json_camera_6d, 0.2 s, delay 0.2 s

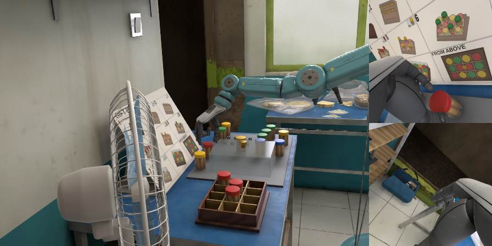R 706 -104 1760, 11 96 25, -90 -1 43, 96, tips 15 -12 123, 21 106 124, 4 106 125. L 87 64 1340, 6 96 27, 92 -16 37, 29, tips 15 -16 124, 15 -77 125, 6 -44 74. Base. Camera 1300, -6 -96 -28
{"right": {"position": [0.706, -0.104, 1.760], "rotation": [-0.413, 0.275, -0.868, -0.903, -0.006, 0.429], "gripper": 0.096, "thumb": [0.015, -0.012, 0.123], "index": [0.021, 0.106, 0.124], "middle": [0.004, 0.106, 0.125]}, "left": {"position": [0.087, 0.064, 1.340], "rotation": [-0.398, -0.227, 0.889, 0.915, -0.163, 0.368], "gripper": 0.029, "thumb": [0.015, -0.016, 0.124], "index": [0.015, -0.077, 0.125], "middle": [0.006, -0.044, 0.074]}, "base": [0.000, 0.000, 0.000]}

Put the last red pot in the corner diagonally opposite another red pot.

{"right": {"position": [0.706, -0.104, 1.760], "rotation": [-0.413, 0.275, -0.868, -0.904, -0.006, 0.428], "gripper": 0.096, "thumb": [0.015, -0.012, 0.123], "index": [0.021, 0.106, 0.124], "middle": [0.004, 0.106, 0.125]}, "left": {"position": [0.087, 0.076, 1.344], "rotation": [-0.397, -0.228, 0.889, 0.916, -0.161, 0.367], "gripper": 0.021, "thumb": [0.015, -0.022, 0.124], "index": [0.015, -0.070, 0.125], "middle": [0.006, -0.044, 0.073]}, "base": [0.000, 0.000, 0.000]}
